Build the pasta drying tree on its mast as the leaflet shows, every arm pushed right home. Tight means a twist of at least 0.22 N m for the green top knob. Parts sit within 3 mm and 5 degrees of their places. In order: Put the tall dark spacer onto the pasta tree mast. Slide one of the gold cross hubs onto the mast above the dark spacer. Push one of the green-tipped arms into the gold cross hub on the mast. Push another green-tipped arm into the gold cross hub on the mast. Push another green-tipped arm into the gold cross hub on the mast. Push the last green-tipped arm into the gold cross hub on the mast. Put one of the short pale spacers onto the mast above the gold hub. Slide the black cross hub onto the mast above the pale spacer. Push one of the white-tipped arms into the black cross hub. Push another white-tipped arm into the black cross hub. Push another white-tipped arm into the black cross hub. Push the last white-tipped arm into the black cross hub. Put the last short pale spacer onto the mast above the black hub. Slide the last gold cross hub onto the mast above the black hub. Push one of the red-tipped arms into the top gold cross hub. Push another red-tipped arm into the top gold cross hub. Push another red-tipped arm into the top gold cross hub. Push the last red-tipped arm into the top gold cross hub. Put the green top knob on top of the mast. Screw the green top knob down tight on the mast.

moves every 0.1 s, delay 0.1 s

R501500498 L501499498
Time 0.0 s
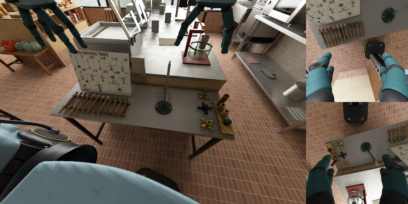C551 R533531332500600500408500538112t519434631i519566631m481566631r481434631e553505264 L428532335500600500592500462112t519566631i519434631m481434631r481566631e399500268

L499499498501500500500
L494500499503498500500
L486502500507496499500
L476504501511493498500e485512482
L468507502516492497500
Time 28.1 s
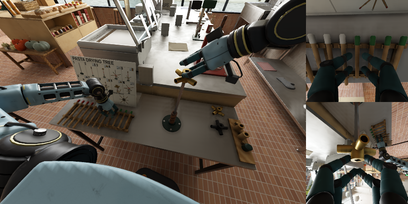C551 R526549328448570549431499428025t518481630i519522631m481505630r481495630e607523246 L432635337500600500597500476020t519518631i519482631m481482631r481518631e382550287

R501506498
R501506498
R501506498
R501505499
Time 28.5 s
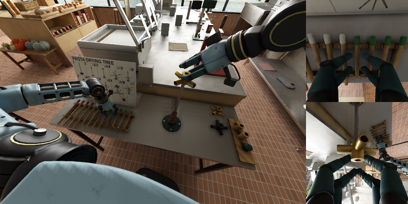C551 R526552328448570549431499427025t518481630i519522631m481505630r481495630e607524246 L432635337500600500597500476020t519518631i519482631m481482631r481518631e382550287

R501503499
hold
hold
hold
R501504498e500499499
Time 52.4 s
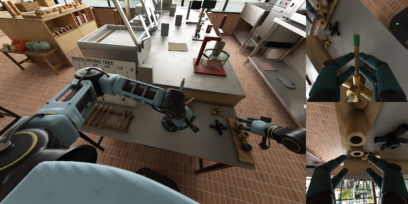C551 R622626316503572569400500505045t518469631i519531631m481530631r481470631e621553209 L536611310543589516426545450008t519511632i519487631m481487631r481512631e440563326

Lt500508500i500493500m500493500r500508500
Li500495500m500495500r500506501
L498495497t500504500i500498500m500498500r500503501
L496488494r500501500
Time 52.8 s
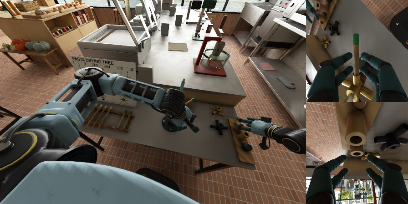C551 R622626316503572569400500505045t518469631i519531631m481530631r481470631e621553209 L536611310543589516426545450022t519519632i519481631m481481631r481518631e440563326

L496475489500496500500
L499465485499492501500
L508461489499486503500
L517465498498481504500
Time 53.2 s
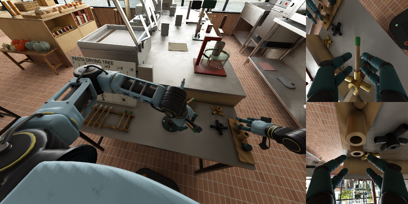C551 R622626316503572569400500505045t518469631i519531631m481530631r481470631e622553209 L536602306542589518429544446022t519519632i519481631m481481631r481519631e445558327

L526477516498478504500
L531488531498478504500
L532496542497478503500
L529498546497478503500
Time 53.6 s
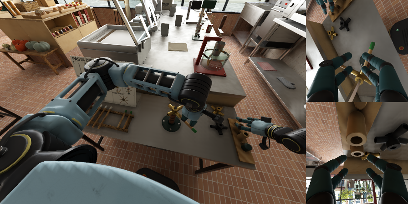C551 R622626316503572569400500505045t518469631i519531631m481530631r481470631e621553209 L545595313531592525443539428022t519519632i519481631m481481631r481519631e458553326

L521499548497477502500
L511499548498477502500
L499499549498477502500
L488500549498478501500
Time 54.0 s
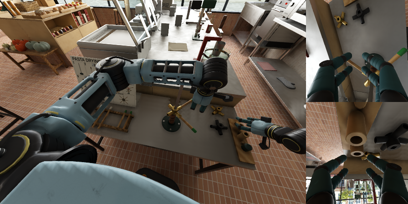C551 R622626316503572569400500505045t518469631i519531631m481530631r481470631e621553209 L552595329520594528463533413022t519519632i519481631m481481631r481519631e466552323

L477500548497478501500
L469500545497478501500
L462499538496477501500
L457499530496477501500
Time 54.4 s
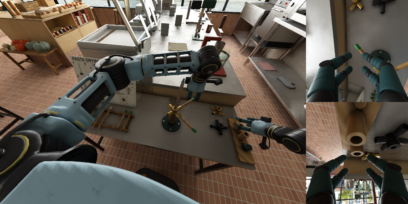C551 R622626316503572569400500505045t518469631i519531631m481530631r481470631e621552209 L545595346510596527488529405022t519519632i519481631m481481631r481519631e462551324

L451499520496478501500
L447500512496478501500
L444501504496478501500
L443503499495477501500
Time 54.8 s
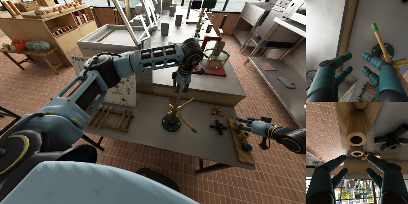C551 R622626316503572569400500505045t518469631i519531631m481530631r481470631e621553209 L528595353503597524514524404022t519519632i519481631m481481631r481519631e449552327

L443507494495477500500
L443511491495477500500
L445516488495478500500
L446519486495478500500
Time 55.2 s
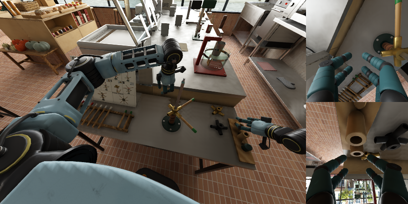C551 R622626316503572569400500505045t518469631i519531631m481530631r481470631e621553209 L508598351497598519540518410022t519519632i519481631m481481631r481519631e433555326

L447522484495478499500
L448524483495477499500
L448526482495477498500
L448526482495478498500
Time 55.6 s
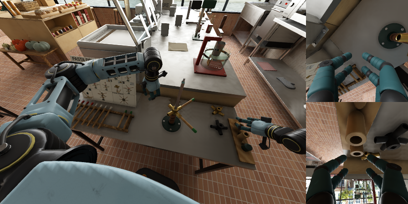C551 R622626316503572569400500505045t518469631i519531631m481530631r481470631e622553209 L490605346494599512563513424022t519519632i519481631m481481631r481519631e416558321

L449526482495478498500
L449526483495478498500
L449526483496478497500
L449526483496478497500
